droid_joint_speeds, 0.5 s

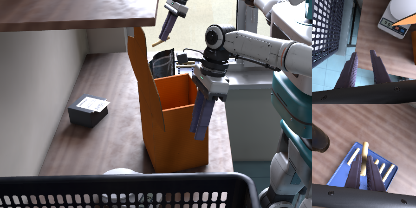R joints 132 100 -121 68 -78 77 -44, 399 -683 201, 49 14 -86, 22 -97 -4, 13. L joints 135 41 -116 110 -74 83 65, 466 212 332, 27 11 -96, 8 -99 -9, 30. Torso joints 399. Base. Camera 693 1160 1045, -11 -84 -54, -98 17 -6

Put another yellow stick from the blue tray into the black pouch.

[0.00, -0.34, 0.32, 0.31, -0.19, 0.54, 0.33, 0.91, 0.00, 0.00, 0.00, 0.00, 0.00, 0.00, 0.00, 0.76, 0.000, 0.000, 0.000, 0.000]
